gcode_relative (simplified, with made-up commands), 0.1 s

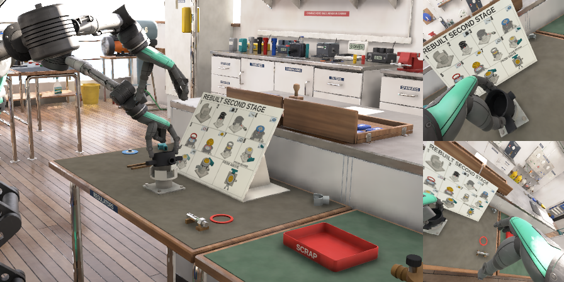R 522 -157 329, 0 0 -100, 100 0 0, 96, tips 15 -12 123, 21 106 124, 4 106 125, -13 107 122, -28 104 102. L 588 67 118, 5 -21 -98, -98 -19 -1, 64, tips 16 -7 124, 24 -87 125, 6 -87 125, -10 -43 56, -22 -42 51. Base. Camera 154 -1544 545, 34 91 -23, 94 -34 1

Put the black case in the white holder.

T2 G91 G1 X-0.3 Y1.4 Z-1.2 A0.0 B0.0 C0.0 S49.9
